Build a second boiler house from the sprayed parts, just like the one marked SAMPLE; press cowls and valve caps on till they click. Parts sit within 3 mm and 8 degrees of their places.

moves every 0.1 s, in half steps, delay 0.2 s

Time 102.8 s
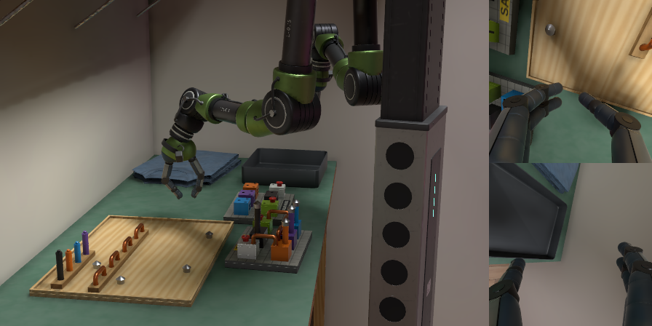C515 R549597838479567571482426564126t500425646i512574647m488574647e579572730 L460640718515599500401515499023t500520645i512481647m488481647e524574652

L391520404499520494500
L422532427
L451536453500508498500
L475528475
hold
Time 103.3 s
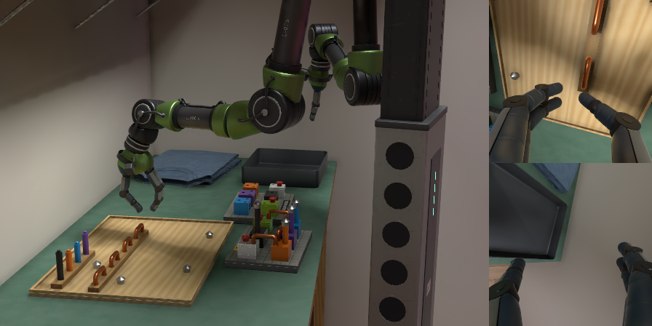C515 R549597838479567571482426564126t500425646i512574647m488574647e579572730 L436642696521598497403521513023t500520645i512481647m488481647e516573654

L499506496
hold
hold
hold
hold
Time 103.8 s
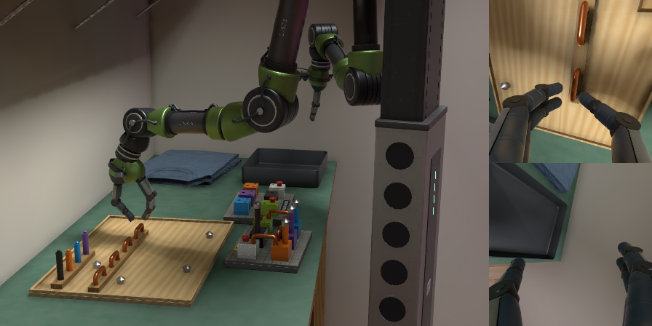C515 R549597838479567571482426564126t500425646i512574647m488574647e579572730 L432647692521598497403521515023t500520645i512481647m488481647e514572654

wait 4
L501510498498502500500
L503522495
L503530495
L503532497
L501528498
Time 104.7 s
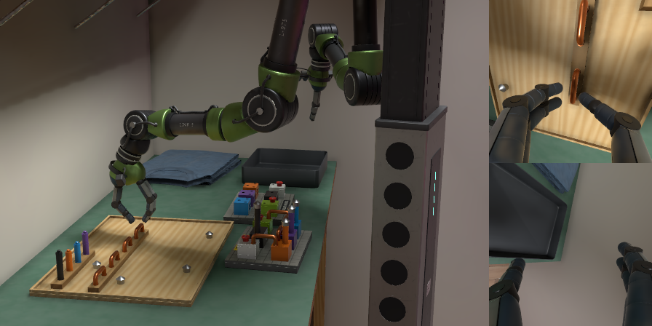C515 R549597838479567571482426564126t500425646i512574647m488574647e579572730 L432649692521598496404521516023t500520645i512481647m488481647e514572654

L502522500
hold
L502506500
hold
hold
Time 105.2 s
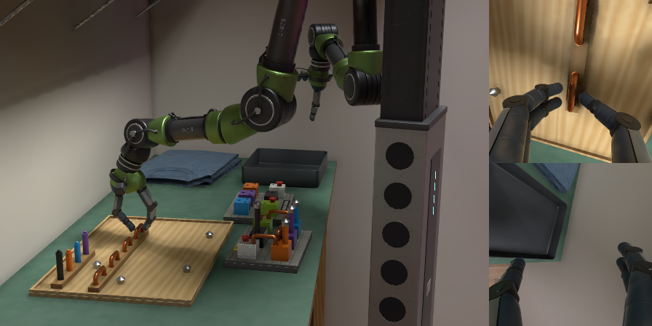C515 R549597838479567571482426564126t500425646i512574647m488574647e579572730 L432653692521598496404521516023t500520645i512481647m488481647e513572655

L501500498
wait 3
Lt500496501i500505500m500506500
hold
Lt500495500i500505500m500506500
Lt500494500i500505500m500506500
Lt500494500i500505500m500506500
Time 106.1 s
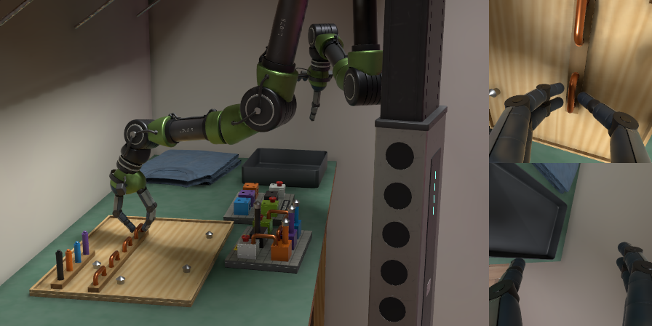C515 R549597838479567571482426564126t500425646i512574647m488574647e579572730 L432654691521598496404521516017t500518646i512484647m488484647e513572655

Lt500494500i500505500m500506500
Lt500499500i500506500m500501500
Lt500496498i500503499m500504498
Lt500492496i500505497m500506497
Lt500488494i500506496m500509496
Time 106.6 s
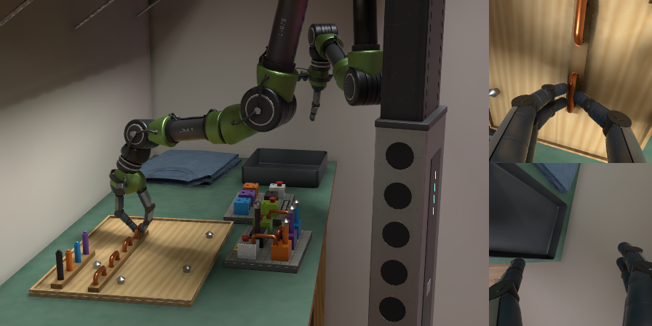C515 R549597838479567571482426564126t500425646i512574647m488574647e579572730 L432654691521598496404521516007t500513647i512488647m488489648e513572655

L502490500t500489495
L502472500i500507497
L505446505500496500500i500508497
L514420513500492500500
L536416536500480500500
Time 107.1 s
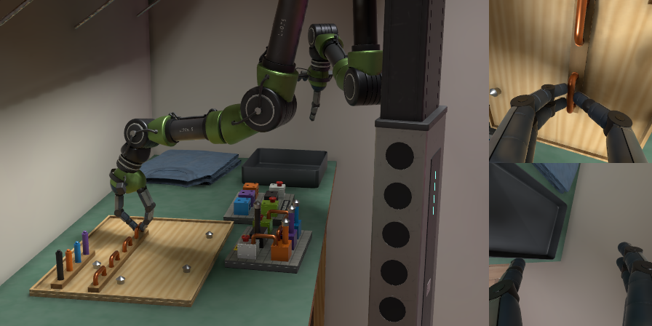C515 R549597838479567571482426564126t500425646i512574647m488574647e579572730 L432653692521598496404521516005t500511645i512489646m488490647e513572655

L570432571500462498500
L602458600500446498500
L619476620500434498500
L627486629501430498500
L630490632501428498500
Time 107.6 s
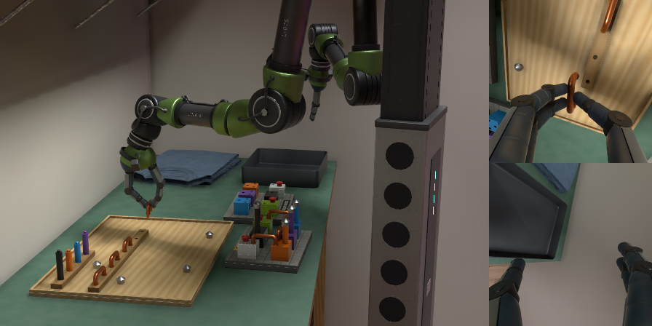C515 R549597838479567571482426564126t500425646i512574647m488574647e579572730 L440640700521598499402521500005t500511645i512489646m488490647e518573654

L631492634501426498500
L631492634501426498500
L633492634501426498500
L633492634503426497500
L635492633503428497500
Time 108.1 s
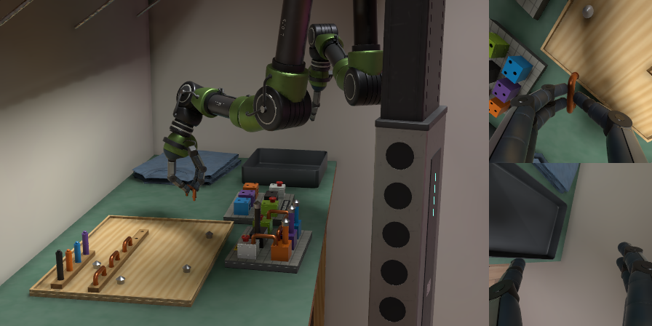C515 R549597838479567571482426564126t500425646i512574647m488574647e579572730 L463638724521597509411522460005t500511645i512489646m488490647e520573659

L635492633503428497500
L635492633503428495500
L635492633503426495500
L629498628501430498500
L621508618501436498500
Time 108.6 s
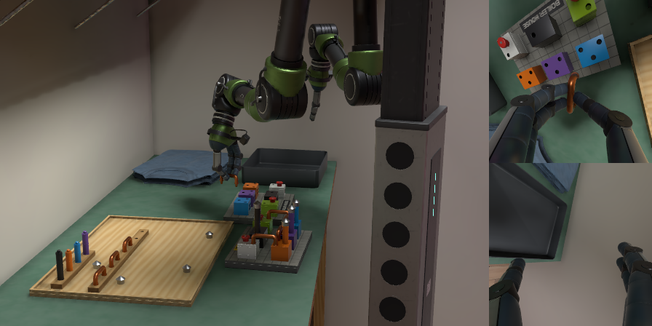C515 R549597838479567571482426564126t500425646i512574647m488574647e579572730 L488636750514597519440524423005t500511645i512489646m488490647e520569674

L598522593501448498500
L568534563501464498500
L540534535501478498500
hold
hold
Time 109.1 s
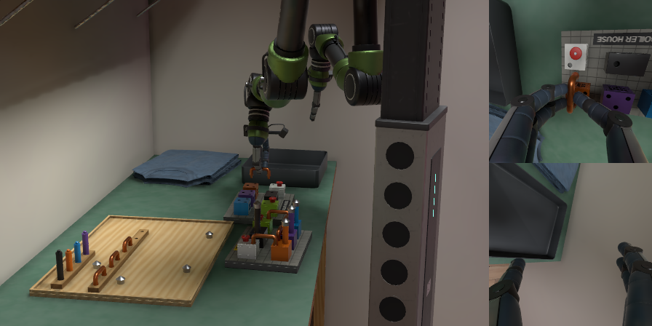C515 R549597839479567571482426564126t500425646i512574647m488574647e579572730 L510638773505597525478525406005t500511645i512489646m488490647e523561693

hold
Lt500491497m500510496
hold
hold
L500502500502504500500
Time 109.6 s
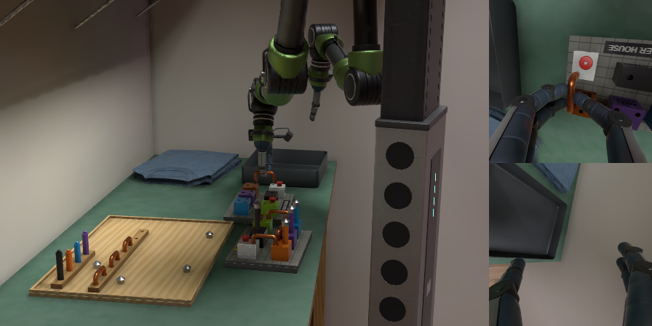C515 R549597838479567571482426564126t500425646i512574647m488574647e579572730 L513642776504597525484526405005t500511645i512489646m488490647e524559697

L500504500502506500500
L500506498502506500500
L500508498
L500510498
L501514498
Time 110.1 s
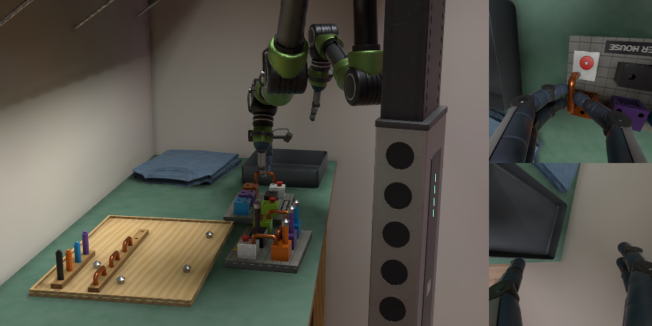C515 R549597839479567571482426564126t500425646i512574647m488574647e579572730 L513642777505596526483526405005t500512646i512489646m488490647e523559697

L501514498
L501514496
L501510498
hold
hold
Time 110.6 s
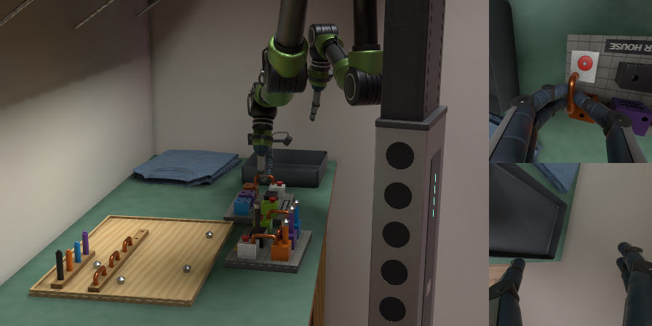C515 R549597838479567571482426564126t500425646i512574647m488574647e579572730 L513645777505596526482526405005t500512646i512489646m488490647e523559698

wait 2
Lt500495498i500504499m500505498
Lt500501500i500501500m500501500
Lt500502500i500498500m500498500
Lt500503500i500497500m500497500
Lt500503500i500496500m500496500
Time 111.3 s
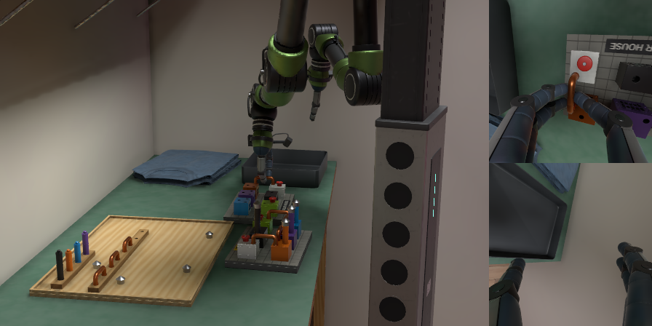C515 R549597838479567571482426564126t500425646i512574647m488574647e579572730 L513646777505596526482527405007t500513646i512489647m488490647e523558698

Lt500504500i500496500m500494500
Lm500496500
hold
hold
hold
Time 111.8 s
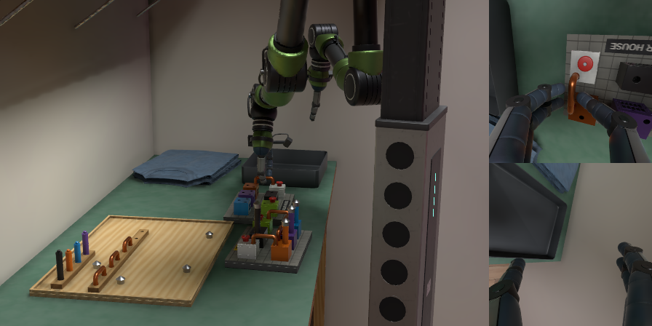C515 R549597839479567571482426564126t500425646i512574647m488574647e579572730 L513646777505596526482527405016t500517646i512484647m488484647e523558698

L501490496
L499476496
L491460482502496500500
L477450456502488501500
L457454420506478500500t500502500i500497500m500497500
L436470384509468504500
L421486357513460503500
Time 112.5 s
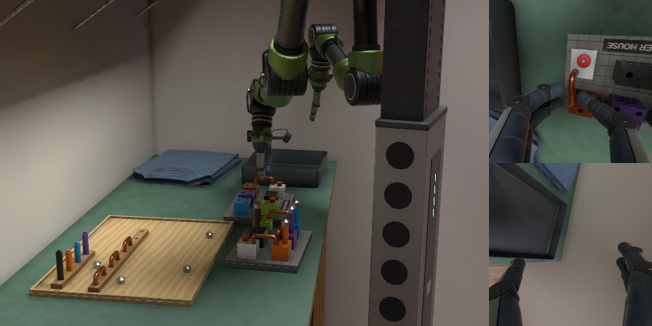C515 R549597839479567571482426564126t500425646i512574647m488574647e579572730 L512642776505596526482527405018t500518646i512484647m488484647e523561694

L412496341513456503500i500499500
L409500335511454503500
L406500334509452504500
L409502335505452503500
L409502335503452503500
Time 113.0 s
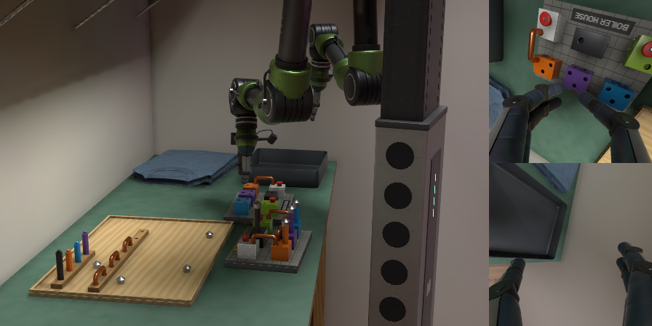C515 R549597838479567571482426564126t500425646i512574647m488574647e579572730 L499638753497594533503533406022t500520646i512481647m488481647e524572666

L409504335500452502500
L409504335499452502500
L407504338498452500500
L407504338496452501500
L407504338496452501500
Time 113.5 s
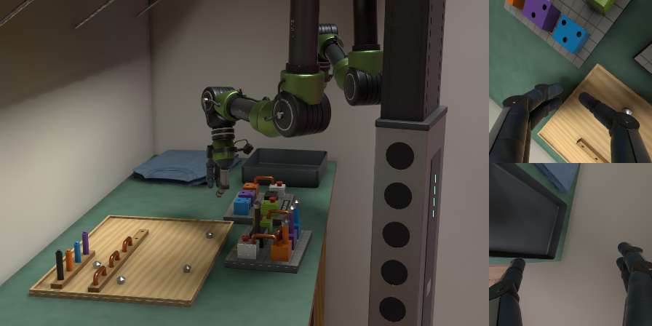C515 R549597838479567571482426564126t500425646i512574647m488574647e579572730 L479638719484593533535537414022t500520646i512481647m488481647e531574645

L407506338494452501500
L407506338494450500500
L405506338494450500500
L405504336493450498500
L405504336493452498500
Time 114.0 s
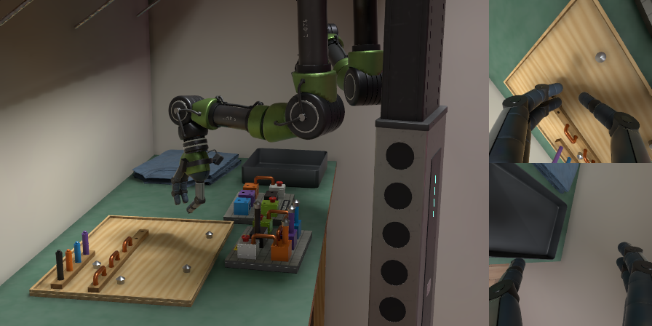C515 R549597838479567571482426564126t500425646i512574647m488574647e579572730 L460639688476594525560535428022t500520646i512481647m488481647e537574642

L405504336495452497500
L403504337495452497500
L403502335495450497500
L403500335497450495500
L406504342498450490500
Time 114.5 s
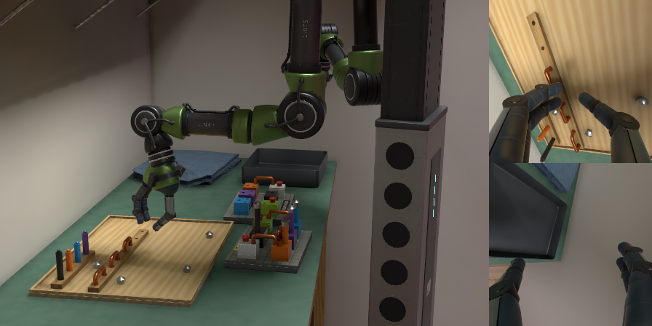C515 R549597838479567571482426564126t500425646i512574647m488574647e579572730 L442640657472595514581532450022t500520646i512481647m488481647e529574647

L414512355499454482500
L431524381499462482500
L452534417500472485500
L473532451
L490522478499492496500
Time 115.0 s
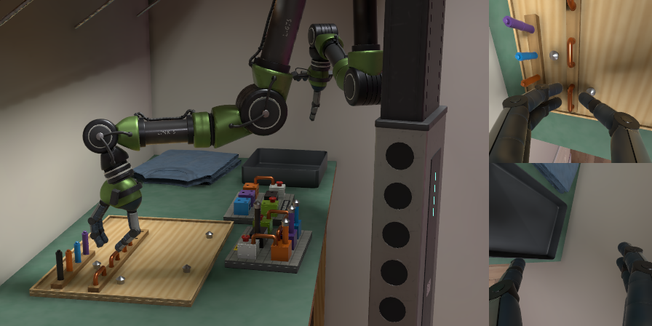C515 R549597838479567571482426564126t500425646i512574647m488574647e579572730 L425642628476597505594524478022t500520646i512481647m488481647e505571643

hold
hold
hold
hold
L498510499
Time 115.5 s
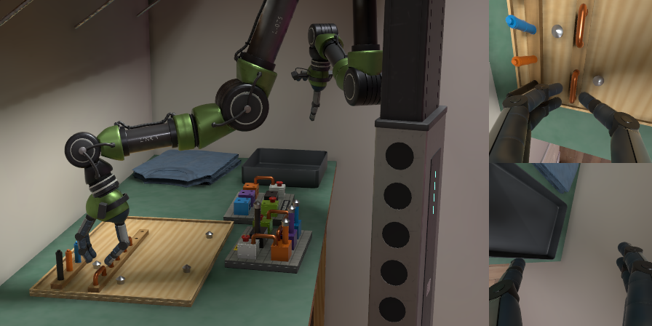C515 R549597838479567571482426564126t500425646i512574647m488574647e579572730 L421647621480598504597521484022t500520646i512481647m488481647e498568640

L497520497
L497530497
L500532498
L500528500
L502520500
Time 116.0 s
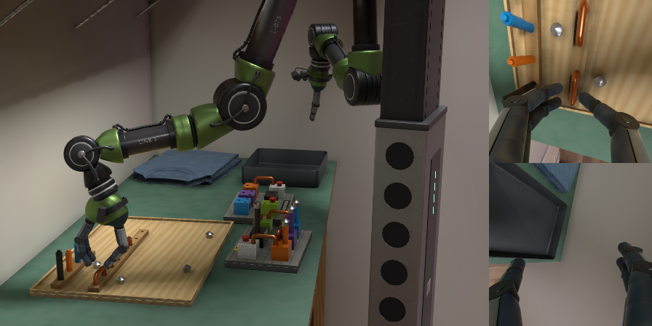C515 R549597838479567571482426564126t500425646i512574647m488574647e579572730 L421649621480598504597520484022t500520646i512481647m488481647e496568639

L502512500
hold
hold
hold
hold
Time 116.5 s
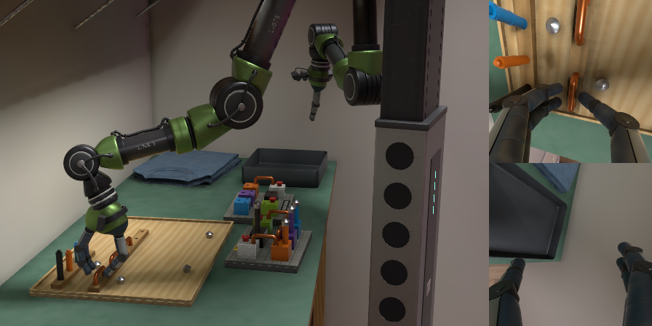C515 R549597838479567571482426564126t500425646i512574647m488574647e579572730 L420653621480598503597521484022t500520646i512481647m488481647e495567639

Lt500497499i500501500m500503499
L504498501t500494498i500504499m500505498
Lt500495500i500505500m500506500
Lt500496500
Lt500497501i500504501m500503501
Lt500496500i500505500m500505500
Lt500496500i500505500m500506500
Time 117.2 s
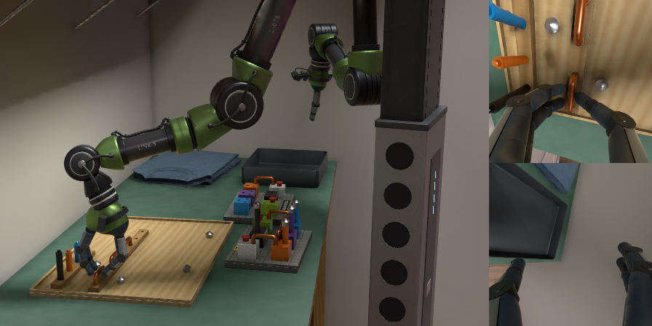C515 R549597838479567571482426564126t500425646i512574647m488574647e579572730 L421654621480598503597521484012t500514645i512485647m488486647e495567639

Lt500498500i500506500m500506500
Lt500498499i500502499m500502499
L502500501t500494497i500504498m500504497
Lt500490495i500506496m500506496
L502496500t500490496i500507497m500507497
L502482500
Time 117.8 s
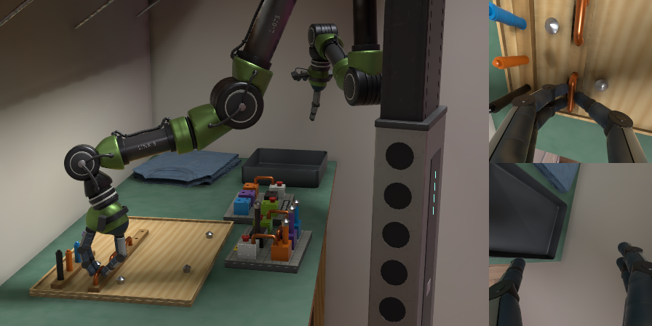C515 R549597838479567571482426564126t500425646i512574647m488574647e579572730 L421654621480598503597521484007t500513646i512489647m488489647e495567639

L502464501m500508497
L509438510499496502500
L521420526500490508500
L545424557500478523500
L572438587501466535500
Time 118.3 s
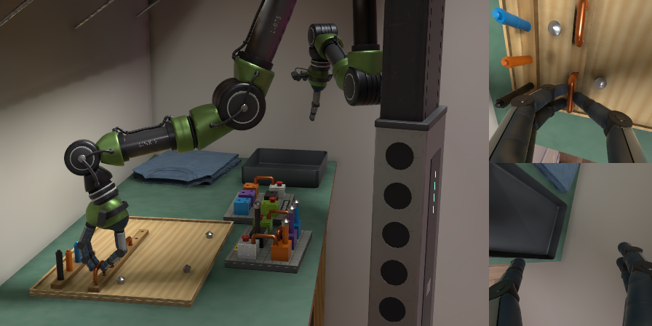C515 R549597838479567571482426564126t500425646i512574647m488574647e579572730 L421650621480598503597521485006t500511645i512489646m488489647e497568640

L595460616504452532500
L608474634508444523500
L614484642512438507500
L615490644513438495500
L613490647513440486500
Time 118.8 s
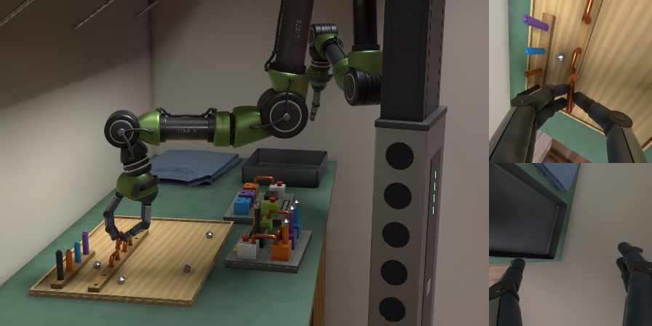C515 R549597838479567572482426564126t500425646i512574647m488574647e579572730 L431639635465594498593535503006t500511645i512489646m488489647e522574646

L613490647510442481500
L613490647507442480500
L615490646503442481500
L617490646502442485500
L618490648502442491500
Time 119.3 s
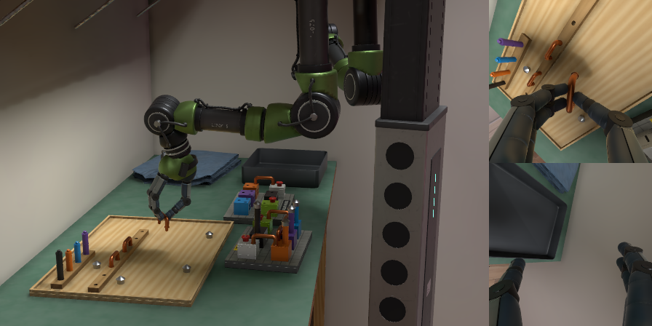C515 R549597838479567571482426564126t500425646i512574647m488574647e579572730 L454636665472595489584530544006t500511645i512489646m488489647e539574644

L618492648503442495500
L618492648501442498500
L618492648502440500500
L618492648502440500500
L618494648502440500500
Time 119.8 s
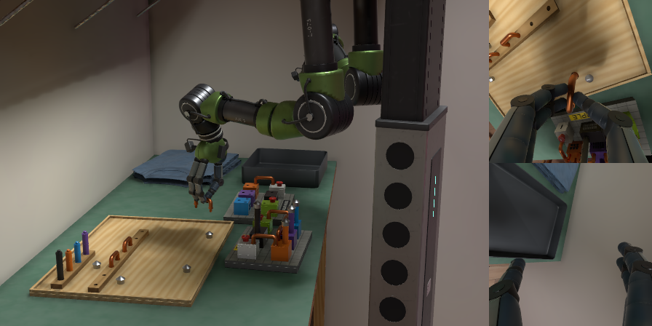C515 R549597838479567571482426564126t500425646i512574647m488574647e579572730 L475635693483596480563526573006t500511645i512489646m488489647e541573638

L615498646504440499500
L607514636504446499500
L592530619504452499500
L569544586502466500500
L544546553502478500500
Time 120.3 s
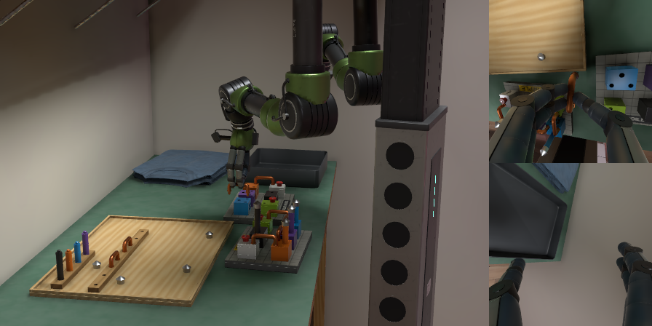C515 R549597838479567571482426564126t500425646i512574647m488574647e579572730 L495634718491596474534528590006t500511645i512489646m488489647e532574641

L525536525
L511520510
hold
hold
hold
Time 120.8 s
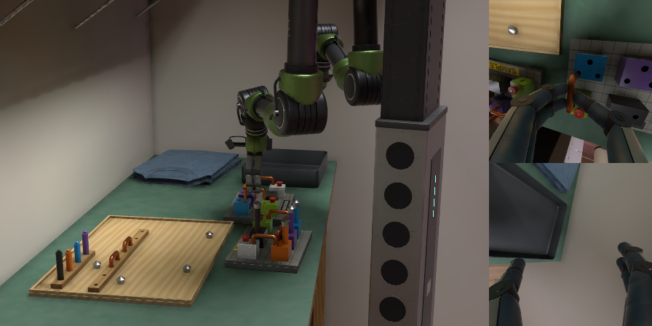C515 R549597838479567571482426564126t500425646i512574647m488574647e579572730 L506641732496596473516527595006t500511645i512489646m488489647e529574648

L500502500504500499500
L500504500506502499500
L500506498
L500508498
L500512498
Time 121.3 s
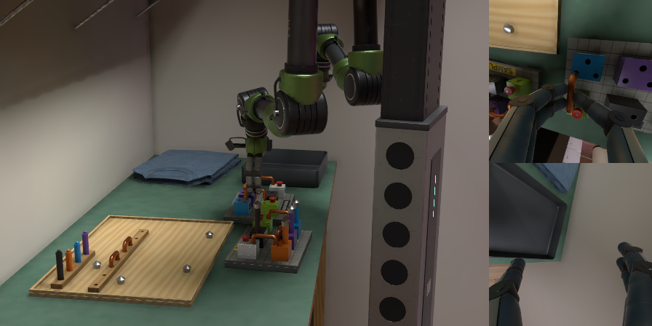C515 R549597838479567571482426564126t500425646i512574647m488574647e579572730 L506642733496597475516525595006t500511645i512489646m488489647e529574648

L501514498
L501516498
L501514498
L501510498
hold
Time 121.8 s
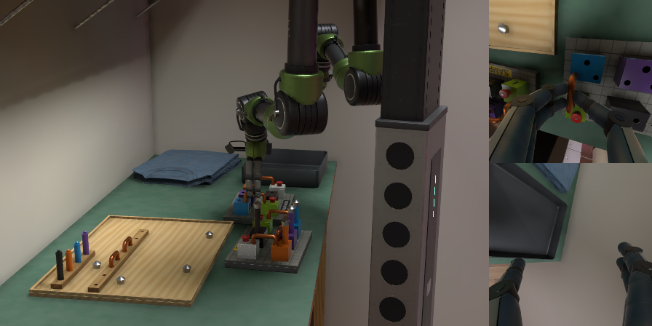C515 R549597838479567571482426564126t500425646i512574647m488574647e579572730 L506645733496597476517524596006t500511645i512489646m488489647e529574647

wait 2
Lt500494498i500506498m500506498
Lt500498499i500502499m500502499
Lt500501500i500499500m500499500
Lt500502500i500498500m500498500
Lt500503500i500497500m500497500
Lt500503500i500497500m500497500
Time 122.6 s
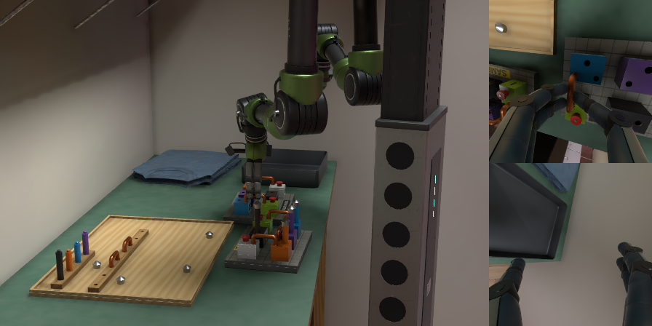C515 R549597838479567571482426564126t500425646i512574647m488574647e579572730 L506646733496597476517524596007t500512645i512488647m488488647e529574647

Li500497500m500497500
Lt500502500
L502496500t500502500
L500484498
L495466497500498500500
L475450484502488501500
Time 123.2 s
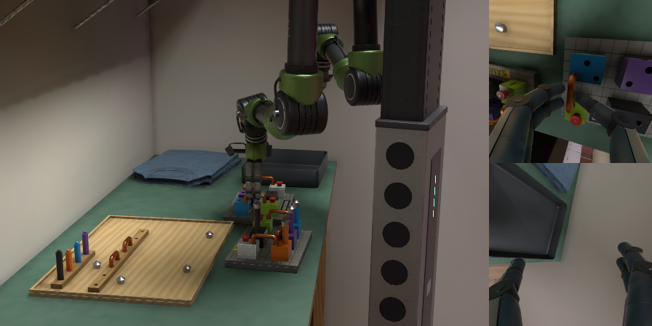C515 R549597838479567571482426564126t500425646i512574647m488574647e579572730 L506646733496597476517524596015t500516645i512484647m488484647e529574647

L448440468504476501500t500503501i500497500m500497500
L410452444506458500500
L380470423508444500500
L360490403509434502500t500501500
L353500391509430504500
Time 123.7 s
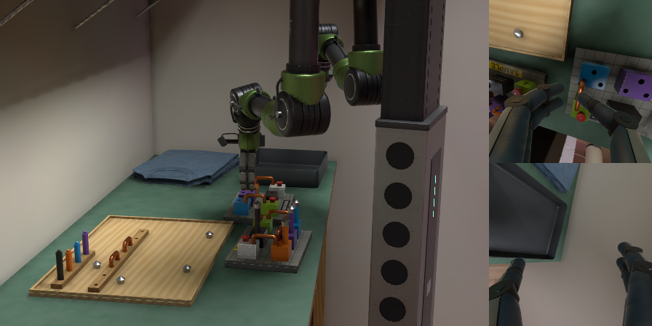C515 R549597838479567571482426564126t500425646i512574647m488574647e579572730 L499637729499597478507522597020t500519646i512482647m488482647e530574644

L352506381509428504500
L355508376510428506500
L361510368510430506500
L366512363508430508500
L373512357506430509500
